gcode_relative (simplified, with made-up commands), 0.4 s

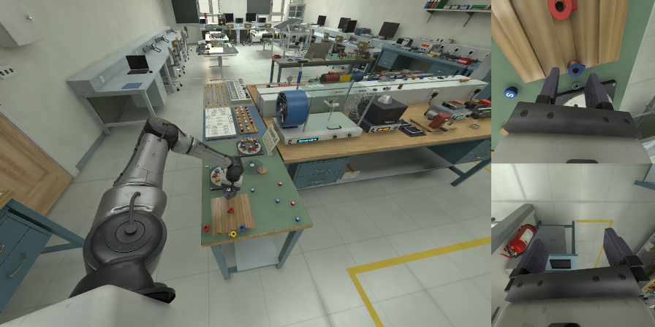R 363 -514 478, 0 0 -100, 0 100 0, 94. L 294 575 52, -20 -4 -98, -84 52 16, 44. Base. Head 69 45. Camera 189 76 751, 25 67 -70, 93 -36 0

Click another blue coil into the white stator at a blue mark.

T2 G91 G1 X-8.6 Y-3.1 Z-5.7 A1.6 B-6.4 C-3.2 S44.3
